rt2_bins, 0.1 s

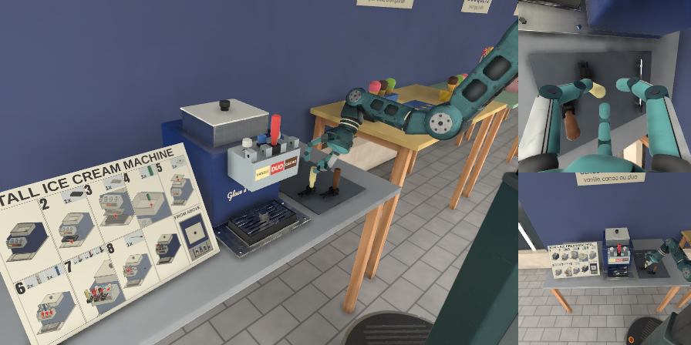R 378 355 841, 22 50 -84, 96 3 27, 43, tips 0 -29 152, 26 15 153, -26 15 152. Base. Camera -566 617 1312, 88 -7 -47, -5 -100 5

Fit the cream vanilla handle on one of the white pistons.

0 128 128 124 128 128 128 196 128 129 128 127 127 128 128 128 128 128 128 128
